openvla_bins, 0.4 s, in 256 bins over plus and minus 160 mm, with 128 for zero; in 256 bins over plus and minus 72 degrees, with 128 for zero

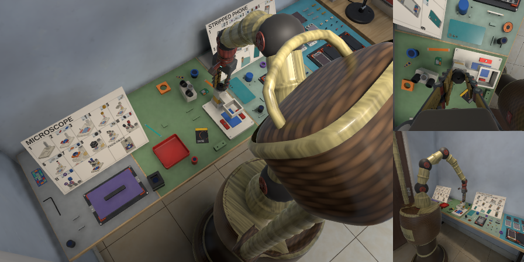R 109 -207 1371, -2 46 89, 78 57 -27, 32. Base. Camera 2092, 3 -46 -89

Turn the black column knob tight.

128 128 128 127 147 165 0 128 128 128
